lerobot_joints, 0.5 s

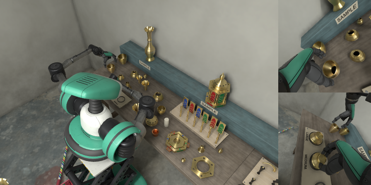R joints 91 -20 -91 75 53 -60 43, 376 332 54, 4 1 -100, 52 85 3, 28, tips 15 24 124, 23 68 125, 6 67 125, -10 43 56, -22 42 51. L joints 64 89 -55 85 95 -50 -8, 526 550 87, 0 -1 -100, -100 3 0, 84, tips 15 3 124, 24 -96 126, 6 -96 125, -10 -40 66, -22 -39 59. Torso joints 190. Base. Camera -198 -687 1208, 43 53 -73, 73 -68 -7
{"right_j1.pos": 90.8, "right_j2.pos": -19.5, "right_j3.pos": -91.4, "right_j4.pos": 75.3, "right_j5.pos": 53.5, "right_j6.pos": -60.4, "right_j7.pos": 43.2, "right_grip.pos": 29, "right_thumb_x.pos": 15.4, "right_thumb_y.pos": 24.4, "right_thumb_z.pos": 123.9, "right_index_x.pos": 23.4, "right_index_y.pos": 68.2, "right_index_z.pos": 125.4, "right_middle_x.pos": 6.2, "right_middle_y.pos": 66.6, "right_middle_z.pos": 124.8, "right_ring_x.pos": -9.9, "right_ring_y.pos": 43.1, "right_ring_z.pos": 55.6, "right_little_x.pos": -22.2, "right_little_y.pos": 41.7, "right_little_z.pos": 51.0, "left_j1.pos": 63.6, "left_j2.pos": 89.3, "left_j3.pos": -55.4, "left_j4.pos": 84.8, "left_j5.pos": 95.0, "left_j6.pos": -50.4, "left_j7.pos": -8.1, "left_grip.pos": 88, "left_thumb_x.pos": 15.1, "left_thumb_y.pos": 2.9, "left_thumb_z.pos": 124.3, "left_index_x.pos": 23.8, "left_index_y.pos": -96.4, "left_index_z.pos": 125.7, "left_middle_x.pos": 6.0, "left_middle_y.pos": -96.2, "left_middle_z.pos": 125.4, "left_ring_x.pos": -10.0, "left_ring_y.pos": -40.1, "left_ring_z.pos": 65.8, "left_little_x.pos": -21.6, "left_little_y.pos": -39.4, "left_little_z.pos": 59.3, "t1.pos": 189.6, "forward.pos": 0.0, "left.pos": 0.0, "turn_left.pos": 0.0}

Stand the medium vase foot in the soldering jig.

{"right_j1.pos": 89.7, "right_j2.pos": -19.6, "right_j3.pos": -92.3, "right_j4.pos": 74.6, "right_j5.pos": 52.6, "right_j6.pos": -59.4, "right_j7.pos": 43.3, "right_grip.pos": 14, "right_thumb_x.pos": 16.8, "right_thumb_y.pos": 35.6, "right_thumb_z.pos": 121.2, "right_index_x.pos": 22.6, "right_index_y.pos": 62.1, "right_index_z.pos": 124.1, "right_middle_x.pos": 6.0, "right_middle_y.pos": 62.8, "right_middle_z.pos": 123.5, "right_ring_x.pos": -10.0, "right_ring_y.pos": 43.3, "right_ring_z.pos": 55.3, "right_little_x.pos": -21.9, "right_little_y.pos": 41.7, "right_little_z.pos": 51.1, "left_j1.pos": 63.6, "left_j2.pos": 89.2, "left_j3.pos": -55.3, "left_j4.pos": 84.7, "left_j5.pos": 95.0, "left_j6.pos": -50.5, "left_j7.pos": -8.1, "left_grip.pos": 88, "left_thumb_x.pos": 15.2, "left_thumb_y.pos": 2.8, "left_thumb_z.pos": 124.3, "left_index_x.pos": 23.7, "left_index_y.pos": -96.1, "left_index_z.pos": 125.7, "left_middle_x.pos": 6.0, "left_middle_y.pos": -95.9, "left_middle_z.pos": 125.4, "left_ring_x.pos": -10.1, "left_ring_y.pos": -40.1, "left_ring_z.pos": 65.7, "left_little_x.pos": -21.4, "left_little_y.pos": -39.4, "left_little_z.pos": 59.4, "t1.pos": 189.6, "forward.pos": -0.1, "left.pos": 0.0, "turn_left.pos": 0.0}
